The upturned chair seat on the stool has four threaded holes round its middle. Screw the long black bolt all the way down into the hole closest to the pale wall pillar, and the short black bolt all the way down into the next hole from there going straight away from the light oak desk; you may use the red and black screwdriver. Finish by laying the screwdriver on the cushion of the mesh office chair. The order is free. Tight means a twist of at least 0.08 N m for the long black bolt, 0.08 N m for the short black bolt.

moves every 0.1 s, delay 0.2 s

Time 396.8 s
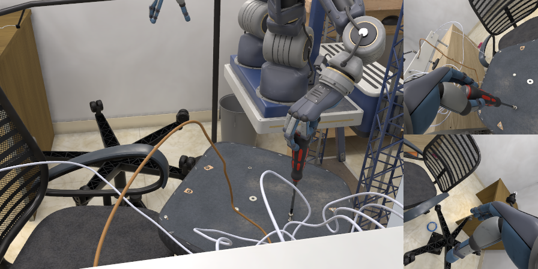C531 R478583554500600500402500482081t513490603i518589604m503590605r489590602e562506608 L548605421496600497595504531021t513480604i520447605m505445605r492464547e546520491

L502500501501558500500
L502500501501558500500
L501500501500558500500
L501500501500554500500
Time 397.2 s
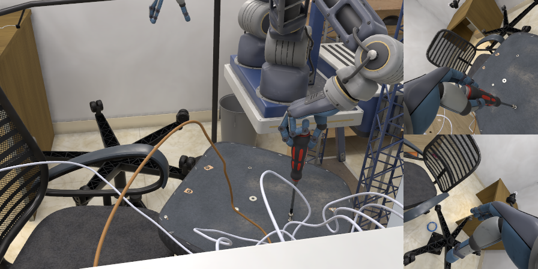C531 R478583554500600500402500482081t513490603i518589604m503590605r489590602e562506608 L549605422496600501584504447021t513480604i520447605m505445605r492464547e547531476

L501499500501533500500
L500498500501508500500
L500498501500478500500
L500498501499454500500
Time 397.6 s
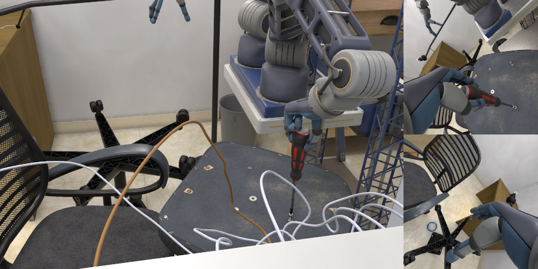C531 R478583554500600500402500482081t513490603i518589604m503590605r489590602e562506608 L549605422497600504549505413021t513480604i520447605m505445605r492464547e545537471

L500498501499443501500t500478493
L500498500500441501500
L500498500500442500500
L500498500500442500500
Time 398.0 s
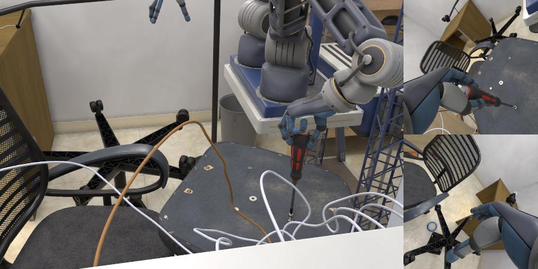C531 R478583554500600500402500482081t513490603i518589604m503590605r489590602e562506608 L549605421495600500596505471021t512480604i520447605m505445605r492464547e546528479

L500498500499442500500
L501498500499443500500
L501499500500443500500e499478545
L502499500500446500500
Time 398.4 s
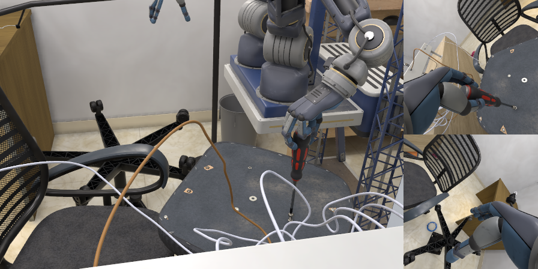C531 R478583554500600500402500482081t513490603i518589604m503590605r489590602e562506608 L548605421497600496583505555021t512480604i520447605m505445605r492464547e544517497

L502500500499466500500
L501501500499492500500
L501500499500523499500
L500500500500547499500
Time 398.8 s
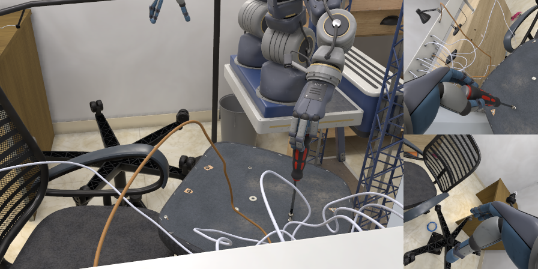C531 R478583554500600500402500482081t513490603i518589604m503590605r489590602e562506608 L549605421498600495547505588021t512480604i520447605m505445605r492464547e544512507

L501500501500557500500
L501500501500558500500
L502500501500559500500
L502500502501559500500
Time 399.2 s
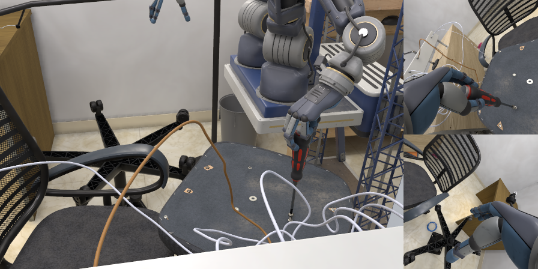C531 R478583554500600500402500482081t513490603i518589604m503590605r489590602e562506608 L548605421496600497595504531021t512480604i520447605m505445605r492464547e546520491

L502500501501558500500
L501500501500558501500
L501500501500558501500
L501500501500553500500
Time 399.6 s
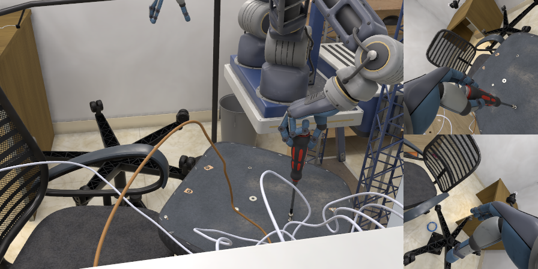C531 R478583554500600500402500482081t513490603i518589604m503590605r489590602e562506608 L549605422496600501584504446021t512480604i520447605m505445605r492464547e547531476

L501500500500533500500
L501500500500512500500
hold
hold
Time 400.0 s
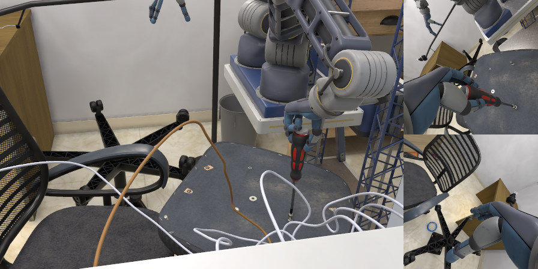C531 R478583554500600500402500482081t513490603i518589604m503590605r489590602e562506608 L549605422497600503547505412021t512480604i520447605m505445605r492464547e545537471

L500499501
L500498501500496500500
L500498501500476500500
L500498500500454500500
L500498500500444500500
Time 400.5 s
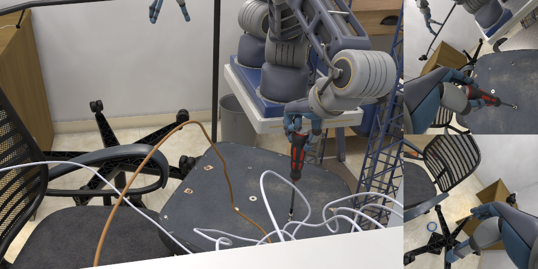C531 R478583554500600500402500482081t513490603i518589604m503590605r489590602e562506608 L549605422497600503559504420021t512480604i520447605m505445605r492464547e545535472

L500498500500442500500
L500498500499442501500
L501498500499442501500
L501498500500442500500
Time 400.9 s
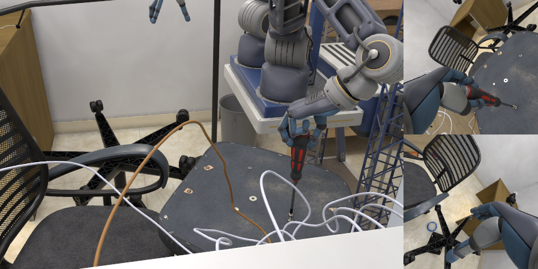C531 R478583554500600500402500482081t513490603i518589604m503590605r489590602e562506608 L549605421495600499600505493021t512480604i520447605m505445605r492464547e546525483

L500498500500443500500
L501499500500443500500
L502499500500446500500e500482541
L501500500500466500500
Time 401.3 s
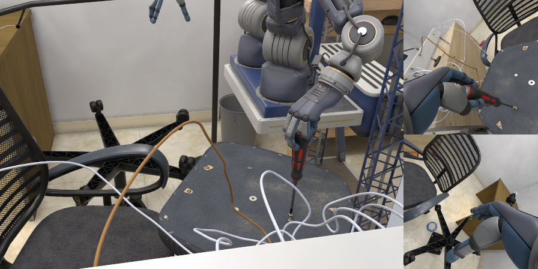C531 R478583554500600500402500482081t513490603i518589604m503590605r489590602e562506608 L549605421497600496570505572021t512480604i520447605m505445605r492464547e543515501

L501500500499492500500
L501500500499523499500
L500500500500547499500
L501500501500557500500
